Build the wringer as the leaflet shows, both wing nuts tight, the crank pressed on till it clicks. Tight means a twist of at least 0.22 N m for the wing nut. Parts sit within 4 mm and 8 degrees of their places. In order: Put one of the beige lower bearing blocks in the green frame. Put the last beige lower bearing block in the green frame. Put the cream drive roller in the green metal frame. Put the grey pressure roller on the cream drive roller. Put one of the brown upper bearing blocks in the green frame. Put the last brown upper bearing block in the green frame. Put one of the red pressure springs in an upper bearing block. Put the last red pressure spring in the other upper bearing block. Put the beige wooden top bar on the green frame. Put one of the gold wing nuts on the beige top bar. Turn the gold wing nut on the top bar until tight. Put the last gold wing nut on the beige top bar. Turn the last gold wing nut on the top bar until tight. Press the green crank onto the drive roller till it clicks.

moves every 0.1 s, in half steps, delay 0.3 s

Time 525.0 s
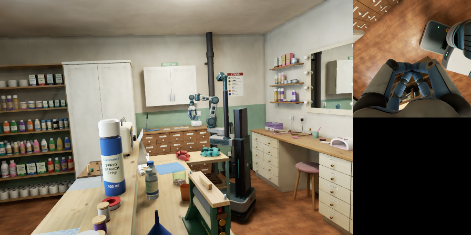C505 R547566880500600500539500408007t500487656i513500656m500513656r486500656e615514879

Ri482498489m498479487r519498489 B430504438
Ri482498489m498479487r519498489 B428504438
Ri482498489m498479487r519498489 B427505436
Ri482498489m498479487r519498488 B426505435
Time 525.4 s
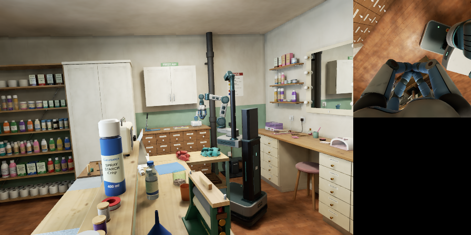C505 R578566877500600500521500402007t500487656i513500656m500513656r486500656e644514864

Ri482498489m498479487r519498488 B425505435
Ri482498489m498479487r519498488 B425505436
Ri482498489m498479488r519498489 B425505435
Ri482498489m498479488r519498489 B425505435
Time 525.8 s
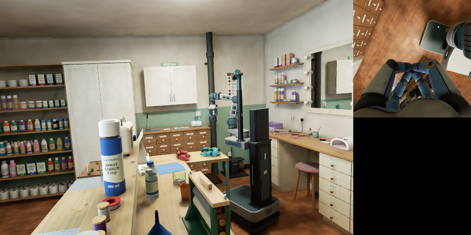C505 R610567868500600500501500400007t500487656i513500656m500513656r486500656e671514842

R500500500i482498489m498479487r519498488 B424505435
Ri482498489m498479487r519498488 B425505435
Ri482498489m498479487r519498488 B426505436
Ri482498489m498479487r519498489 B426505437
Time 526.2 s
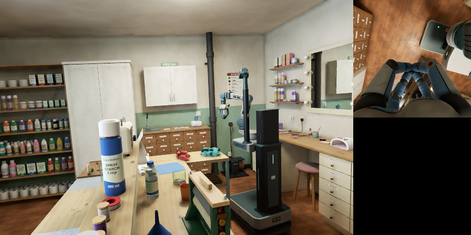C505 R639566851500600500481500402007t500487656i513500656m500514656r486500656e695514813

Ri482498489m498479487r519498489 B427505438
Ri482498489m498479487r519498489 B428505439
Rt499513493i482498489m498479487r519498488 B430504441
Rt499513493i482498489m498479487r519498488 B431504444
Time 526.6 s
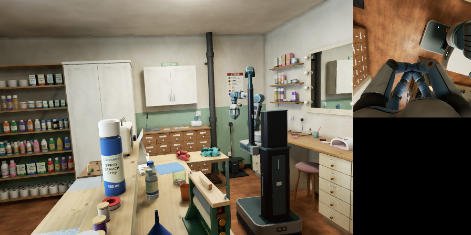C505 R665567830500600500461500408007t500487656i513500656m500514656r486500656e712514781

Rt499513493i482498489m498479487r519498488 B433504444
Ri482498489m498479487r519498488 B435504445
Ri482498489m498479487r519498489 B437503448
Ri482498489m498479487r519498489 B439503451
